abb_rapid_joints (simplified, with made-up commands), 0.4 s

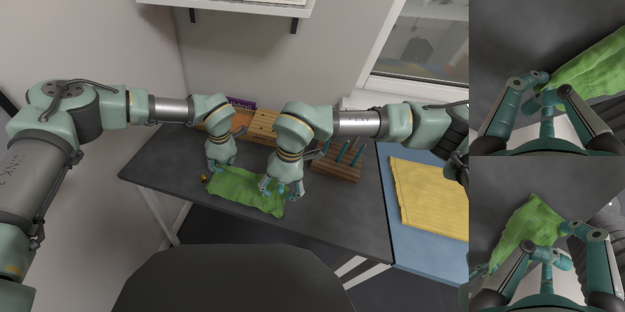R joints 87 34 -97 116 -128 102 63, 433 -132 65, 0 -1 -100, -97 22 -1, 45, tips 0 28 103, 27 16 146, -28 16 146. L joints 91 14 -108 86 -116 81 -62, 544 29 32, 10 -3 -99, -37 -93 -1, 14, tips 0 -28 101, 6 -1 145, -9 -5 147. Torso joints 290. Base. Head -1 47. Camera 106 -2 565, 68 -1 -74, -1 -100 0
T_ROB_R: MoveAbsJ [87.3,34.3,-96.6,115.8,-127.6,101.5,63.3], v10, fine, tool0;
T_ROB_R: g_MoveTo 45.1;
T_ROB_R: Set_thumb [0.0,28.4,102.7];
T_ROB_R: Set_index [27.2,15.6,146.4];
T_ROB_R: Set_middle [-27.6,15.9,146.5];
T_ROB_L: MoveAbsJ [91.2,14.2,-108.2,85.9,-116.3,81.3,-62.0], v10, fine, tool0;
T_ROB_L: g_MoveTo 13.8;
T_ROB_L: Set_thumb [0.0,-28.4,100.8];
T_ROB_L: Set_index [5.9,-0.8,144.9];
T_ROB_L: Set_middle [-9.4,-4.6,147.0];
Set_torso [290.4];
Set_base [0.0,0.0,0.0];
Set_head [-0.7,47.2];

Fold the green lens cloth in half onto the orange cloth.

T_ROB_R: MoveAbsJ [86.3,34.5,-95.1,116.2,-128.0,102.4,69.7], v20, fine, tool0;
T_ROB_R: g_MoveTo 45.2;
T_ROB_R: Set_thumb [0.0,28.3,102.7];
T_ROB_R: Set_index [27.3,15.6,146.3];
T_ROB_R: Set_middle [-27.2,15.7,146.5];
T_ROB_L: g_MoveTo 0.0;
T_ROB_L: Set_thumb [0.0,-28.3,101.7];
T_ROB_L: Set_index [3.6,-2.5,144.7];
T_ROB_L: Set_middle [-3.7,-2.7,144.8];
